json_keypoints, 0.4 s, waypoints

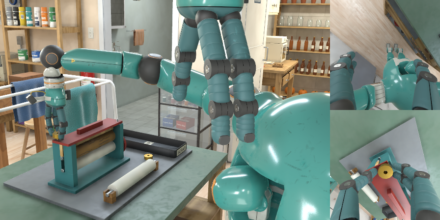R 491 -547 1053, 0 0 -100, 37 -93 0, 33, tips 0 -26 145, 12 25 147, -12 25 147. L 316 195 1325, 0 0 -100, 0 -100 0, 126, tips 0 75 145, 12 -74 147, -12 -74 147. Base. Camera 449 521 1416, -26 -93 -27, -96 27 1
{"right": {"points": [490.8, -547.3, 1172.6, 481.2, -522.1, 1052.7, 500.7, -571.7, 1052.5], "thumb": [0.0, -25.9, 145.1], "index": [11.5, 24.5, 146.5], "middle": [-11.5, 24.5, 146.6]}, "left": {"points": [316.4, 195.3, 1445.3, 316.6, 122.3, 1325.2, 316.4, 268.4, 1325.3], "thumb": [0.0, 75.1, 145.4], "index": [11.5, -74.1, 146.5], "middle": [-11.5, -74.1, 146.5]}, "base": [0.0, 0.0, 0.000]}

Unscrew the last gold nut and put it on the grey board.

{"right": {"points": [491.6, -547.5, 1172.4, 507.5, -524.3, 1052.5, 476.4, -570.3, 1052.3], "thumb": [0.0, -26.8, 145.1], "index": [11.5, 26.1, 146.5], "middle": [-11.5, 26.1, 146.5]}, "left": {"points": [316.3, 195.4, 1445.4, 316.5, 122.4, 1325.4, 316.3, 268.5, 1325.5]}}
